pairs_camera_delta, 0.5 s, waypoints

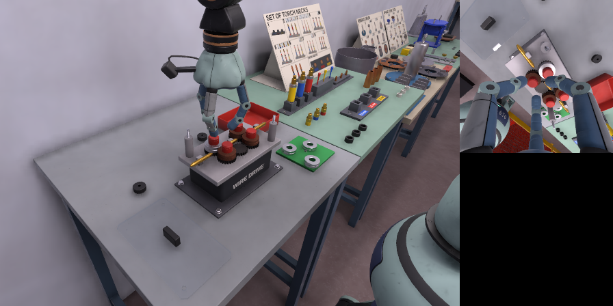R -22 -59 578, -4 81 59, 32 -54 78, 35, tips 0 -26 146, 22 13 146, -22 13 147. Base. Camera 467, 3 -81 -59

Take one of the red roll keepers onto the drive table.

position x=+41 y=-17 z=+88 rotation rx=+0.6 ry=-3.7 rz=-3.1 grip=+1 thumb thumb_x=+0 thumb_y=+0 thumb_z=+0 index index_x=+0 index_y=+0 index_z=+0 middle middle_x=+0 middle_y=+0 middle_z=+0 | base forward=+0 left=+0 turn_left=+0.0
